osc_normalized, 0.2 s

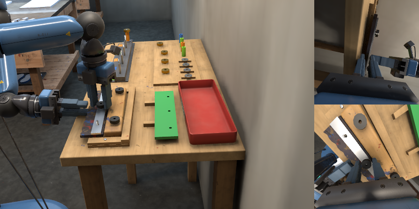R 480 136 50, 0 0 -100, 100 -5 0, 35. L 419 134 23, 93 35 -10, 10 3 99, 15. Base. Camera 928 -584 492, -31 82 -48, 94 33 -4

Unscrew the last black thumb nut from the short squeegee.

[0.000, 0.000, 0.005, 0.000, 0.001, -0.498, 1.00, 0.000, 0.000, 0.000, 0.000, 0.000, 0.000, 0.67, 0.000, 0.000, 0.000]
